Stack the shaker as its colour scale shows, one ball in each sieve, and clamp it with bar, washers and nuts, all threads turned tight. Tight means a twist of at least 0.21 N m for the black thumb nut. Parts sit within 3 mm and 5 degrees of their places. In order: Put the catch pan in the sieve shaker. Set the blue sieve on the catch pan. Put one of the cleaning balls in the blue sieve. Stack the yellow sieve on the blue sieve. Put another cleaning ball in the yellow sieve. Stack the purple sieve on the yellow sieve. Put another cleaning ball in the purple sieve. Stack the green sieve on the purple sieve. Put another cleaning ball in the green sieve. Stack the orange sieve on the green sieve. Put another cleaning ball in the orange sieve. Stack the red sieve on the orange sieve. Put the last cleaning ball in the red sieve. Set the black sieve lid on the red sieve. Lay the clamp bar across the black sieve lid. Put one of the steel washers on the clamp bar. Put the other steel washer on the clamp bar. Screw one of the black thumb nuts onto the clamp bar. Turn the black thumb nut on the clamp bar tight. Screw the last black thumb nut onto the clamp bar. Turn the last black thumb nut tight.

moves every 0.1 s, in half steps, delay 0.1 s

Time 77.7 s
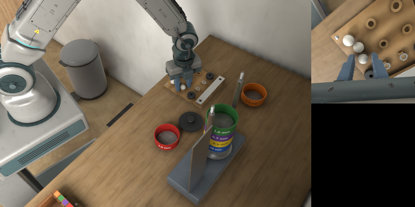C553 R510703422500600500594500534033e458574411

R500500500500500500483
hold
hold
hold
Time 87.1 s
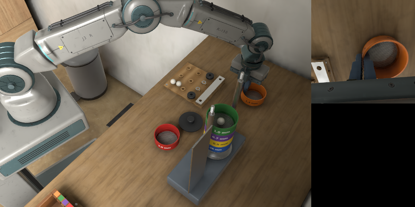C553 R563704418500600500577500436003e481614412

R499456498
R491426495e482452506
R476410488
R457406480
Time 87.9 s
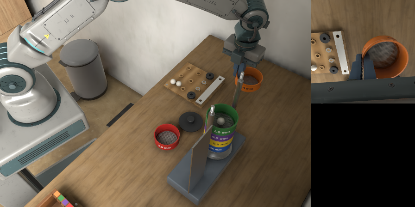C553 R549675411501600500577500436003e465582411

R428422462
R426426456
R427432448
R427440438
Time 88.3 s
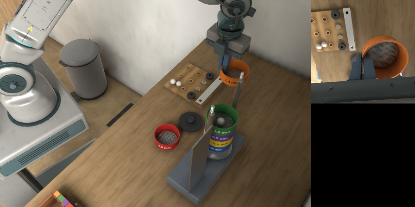C553 R534659403501600500577500436003e450566406

R427450432
R429460424
R434470417
R452478411e466478473
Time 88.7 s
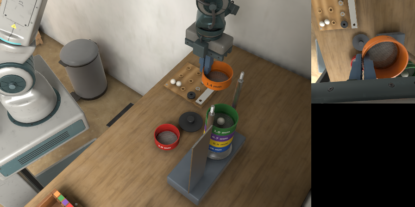C553 R519649388501600500577500436003e437556399

R476486410
R511496419
R537500431
R542502453
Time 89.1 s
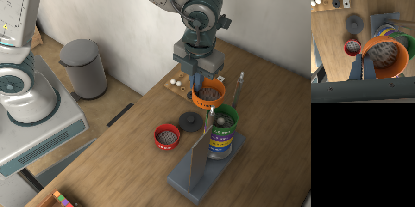C553 R517647370500600500577500436003e440557394

R534502472
R519502485
R511500491
R505500496
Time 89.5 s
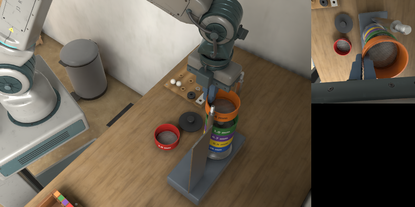C553 R523647364500600500577500436003e445560392

hold
hold
R502512499
R503524498
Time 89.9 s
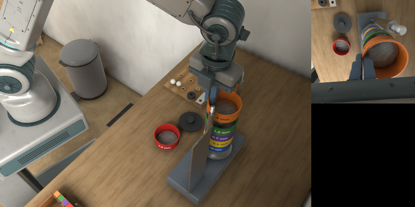C553 R523647364500600500577500436003e445560392

R502526499
R500522500
R500518500
R500514500
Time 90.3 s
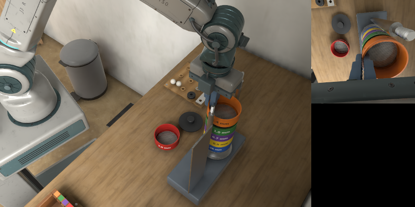C553 R524652364500600500577500436003e447562392

R500508500
hold
hold
R500504500502500503515
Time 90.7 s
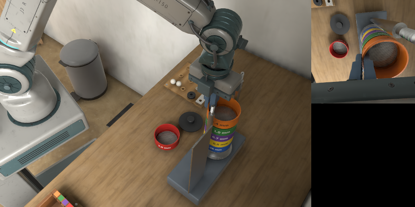C553 R524653363501600499577499436003e447562392

hold
hold
hold
hold
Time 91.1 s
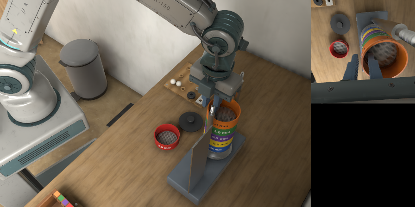C553 R524654363500600500577500436018e448562392

hold
R500482500
R498462501
R490446507
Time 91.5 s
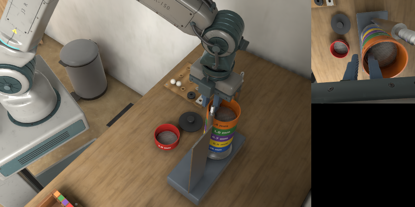C553 R524652363499600500577500436018e446561392

R481444517
R460462536
R443488557500504500514
R443516574500522500500
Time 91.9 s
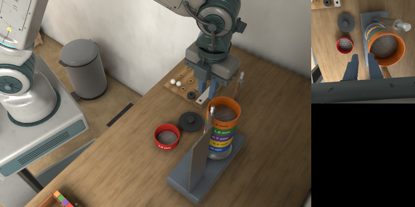C553 R518643369500600500576500436018e436555394

R455536583500540500500
R474556584500550500500
R488566583500552500500
R495570582500554500500
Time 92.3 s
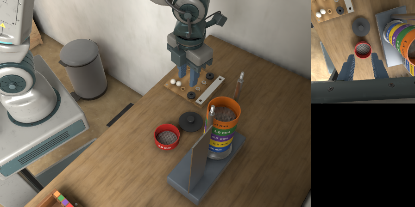C553 R509651386500600500555500416032e432554401

R495572582500554500500e520518553
R494572580500554500500e523522556
R494570580500552500500e523526556
R495570579502552499500e521530557
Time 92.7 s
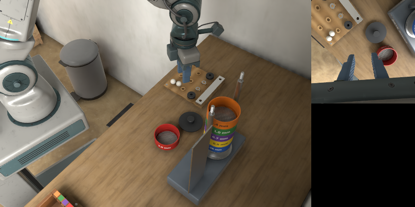C553 R508666403500600500519500402032e437558412

R495570579502552499500
R494572580500554500500
R496574576500552500500
R496572561502548499500
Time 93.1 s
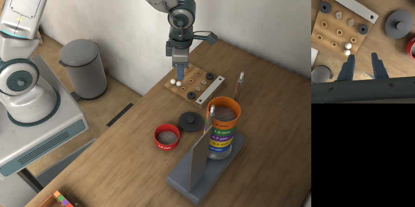C553 R507681420500600499480499402032e441566425

R497568542502540499500
R499554521500524500500
R500538510
R500522503
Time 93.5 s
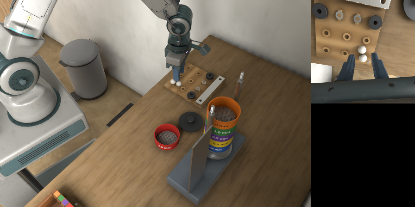C553 R507694427500600499458499409032e446573432

R500512500
hold
hold
hold
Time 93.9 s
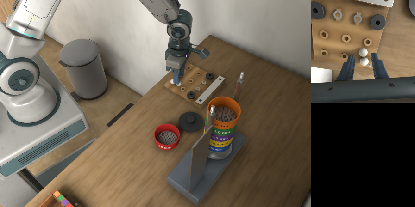C553 R507697427500600500458500409032e447574432

hold
R500510500
R500522500
R502530499
R500528500
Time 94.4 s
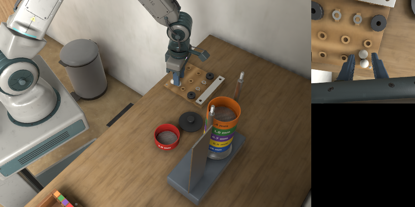C553 R507700427500600500458500409032e449576432

R500522500
R500514500
R500508500
hold
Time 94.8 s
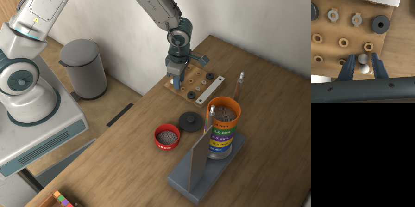C553 R507704427500600500458500409032e451578433

hold
R500498500502500499483
hold
hold
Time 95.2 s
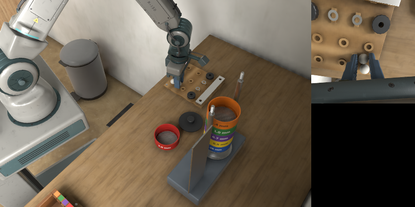C553 R507704427501600500458500409019e451578432

hold
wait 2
R499480498
R499456496498498501500
R501428482497484500500
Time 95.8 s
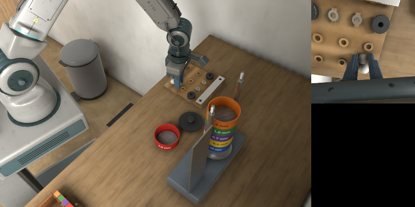C553 R507701427501600500458500409018e448575432

R505410464494468499500
R505408441493456500500
R507416424492450499500
R508422415492448499500
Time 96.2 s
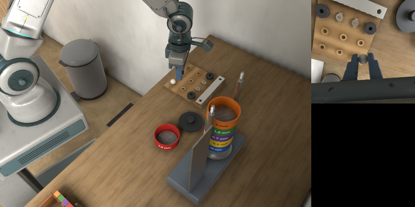C553 R508683418501600497482497402018e441565423

R508422413492448499500
R510422414492448499500
R510422414490448497500
R510422414490448497500
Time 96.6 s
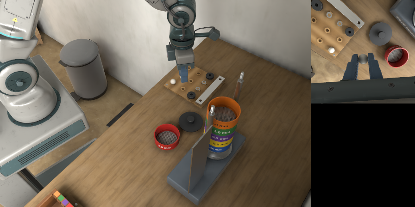C553 R510667400505600492520491402018e434557411

R508422415490446497500
R511422416492446499500
R515426415492448499500
R528438412492450499500
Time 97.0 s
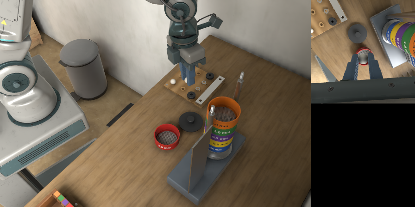C553 R512650382511599489555485418018e428552400

R544456413492452499500e520506477
R560478421494470499500
R566498434497488500500
R552506453
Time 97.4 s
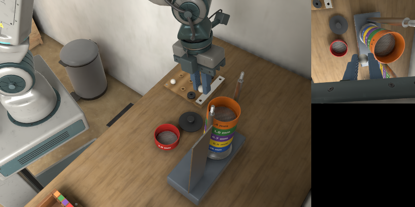C553 R522642365514598488575481436018e436555396

R535506470
R519502485
R511500491
R505500496
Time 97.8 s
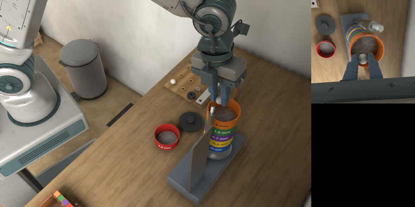C553 R529644359515598488575481437018e442558394

R502500499
R500500500
hold
R499502498
R502518496
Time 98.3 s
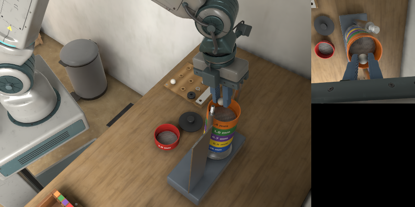C553 R529644359515598488575481437018e442558394

R506536495
R508546494
R506546495
R505534496
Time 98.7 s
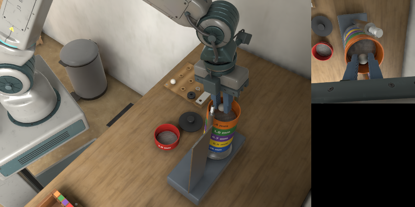C553 R530651358515598488575481437018e446561394

R503522498
R502510499
hold
hold
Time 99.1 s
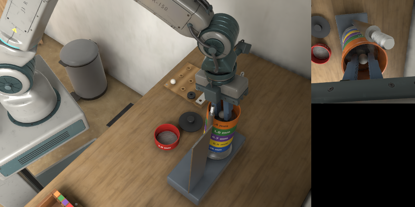C553 R531655357515598488575481437018e447562393

R500500500500500500510
R500500500500500500507
hold
hold
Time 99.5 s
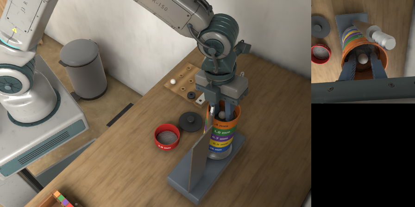C553 R531655357515598488575481437025e447562394

hold
hold
R497480502
R492460506
R484442512
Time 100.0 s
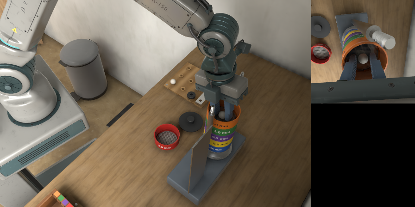C553 R531653358515598488575481437025e445560394

R473442521
R452460539
R432490553
R425528550504500505500
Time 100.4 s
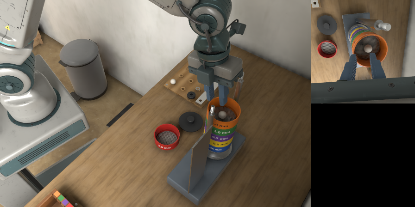C553 R523643364515598488575481437025e434554396

R427558539506500508500
R431580528507500510500
R434588523507500510500
R436590519507500510500
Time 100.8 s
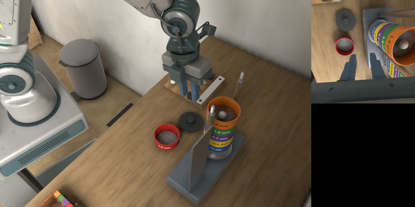C553 R507656371510599492576487436025e430552396

R436592519507500510500
R436592519506500508500
R439590519508500507500e531514504
R451586515508500507500
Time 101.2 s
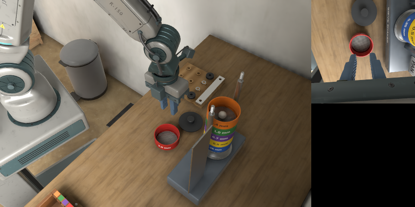C553 R494675375504600496576495436025e434554396

R466580511506500508500
R482562506504500505500
R492542503
R496522501
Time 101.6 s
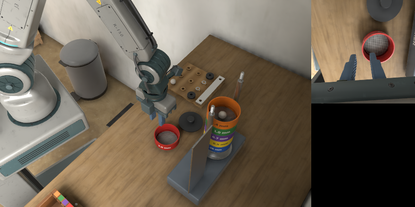C553 R488690377500600500576500436025e443559395

R498512501
R500506500
hold
hold
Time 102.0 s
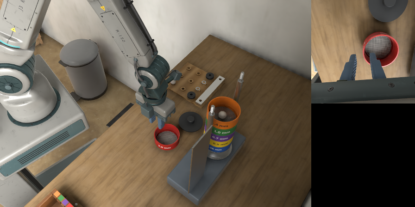C553 R487693377500600500576500435025e444560395

hold
R500516500
R500532497
R500542497
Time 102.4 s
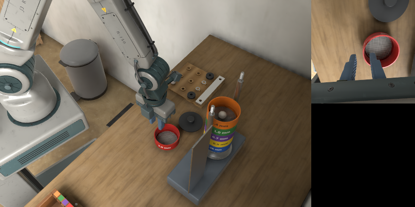C553 R487696377500600500576500436025e447561394

R500542500
R498534501
R500524500
R500512500
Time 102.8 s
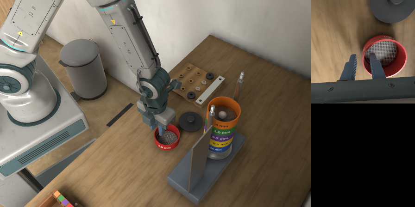C553 R487703377500600500576500436025e452565393

hold
hold
R500498500500500500475
hold
R500500500
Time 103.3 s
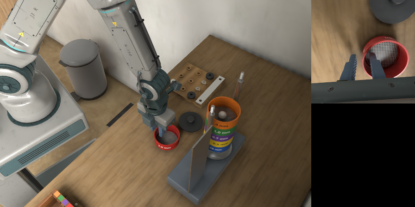C553 R487704377500600500576500436009e453566392

hold
hold
hold
R499480498
R500454500
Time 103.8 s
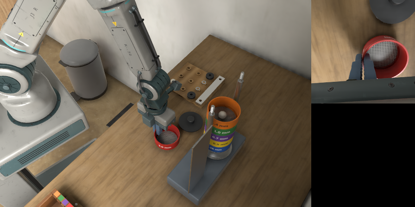C553 R487703377500600500576500436004e452565393

R501422502
R505402504
R510390507
R515388509
